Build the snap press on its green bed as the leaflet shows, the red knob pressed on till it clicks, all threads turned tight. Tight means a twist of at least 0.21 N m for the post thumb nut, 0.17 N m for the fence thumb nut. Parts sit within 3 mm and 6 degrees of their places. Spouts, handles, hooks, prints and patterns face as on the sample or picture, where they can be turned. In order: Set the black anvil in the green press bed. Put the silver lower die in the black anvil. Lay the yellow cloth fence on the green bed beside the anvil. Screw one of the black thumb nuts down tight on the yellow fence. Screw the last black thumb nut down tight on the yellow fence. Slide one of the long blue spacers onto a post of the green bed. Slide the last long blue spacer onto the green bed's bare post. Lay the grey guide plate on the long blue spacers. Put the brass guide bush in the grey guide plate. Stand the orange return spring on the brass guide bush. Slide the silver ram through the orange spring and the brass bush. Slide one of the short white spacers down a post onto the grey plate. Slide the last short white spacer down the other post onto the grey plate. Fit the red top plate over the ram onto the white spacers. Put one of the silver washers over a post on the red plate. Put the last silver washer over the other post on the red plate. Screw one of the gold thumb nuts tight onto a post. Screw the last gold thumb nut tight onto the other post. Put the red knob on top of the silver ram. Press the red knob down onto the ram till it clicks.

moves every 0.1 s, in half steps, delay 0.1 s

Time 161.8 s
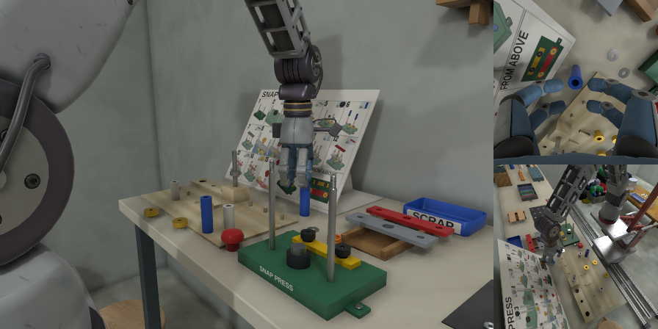C513 R526557432500600500470500405032t518476631i518524631m482523630r482476630e485435369

R500510500
R500502500
hold
hold
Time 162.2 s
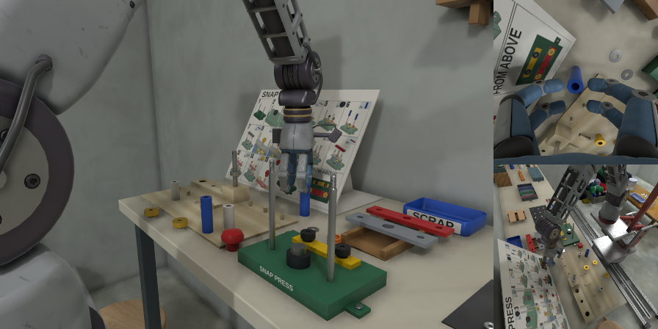C513 R526559432500600501470501405032t518476631i518524631m482523630r482476630e486437370

hold
R500502500t500502500i500498500m500499500r500502500
Rt500505500i500495500m500495500r500505500
Rt500505500
Rt500504500i500495500m500495500r500505500
Ri500495500m500495500r500505500
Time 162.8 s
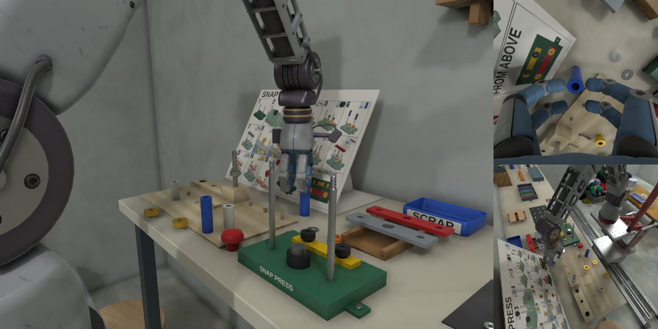C513 R526559432500600501470501405024t518480631i518520631m482520630r482480630e486437370

Rt500502500i500495500m500495500r500505500
Rt500503500i500495500m500495500r500505500
Rt500499500i500501500m500495500r500505500
Rm500495500r500505500
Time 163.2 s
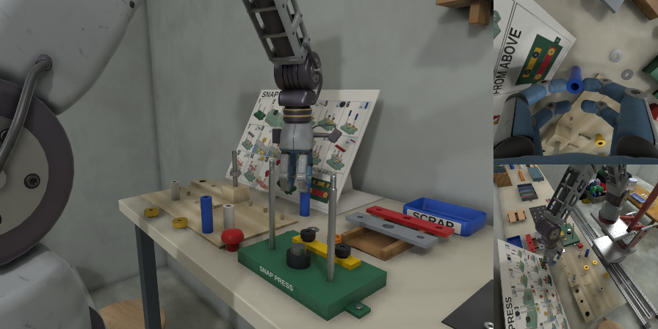C513 R526559432500600501470501405018t518482631i518516631m482515630r482485631e486437370

Ri500501499m500495500r500505500
Rm500495500r500505500
Rm500495500r500505500
Rm500495500r500505500
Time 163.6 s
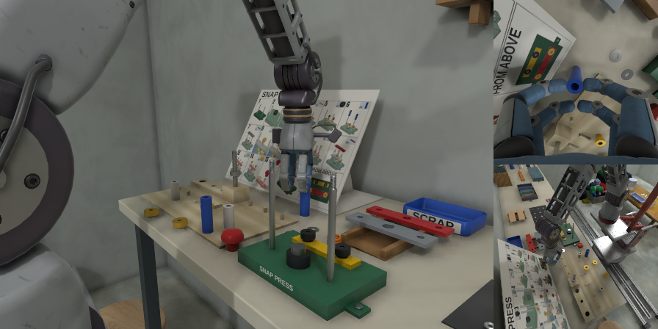C513 R526559432500600501470501405020t518481631i518517630m482509630r482491631e486437370

Rt500505499i500496499m500497498r500503498
Rt500504500i500499501m500498500r500502500
Rt500502500m500499499r500501499
Rt500503498i500496497m500495497r500505497
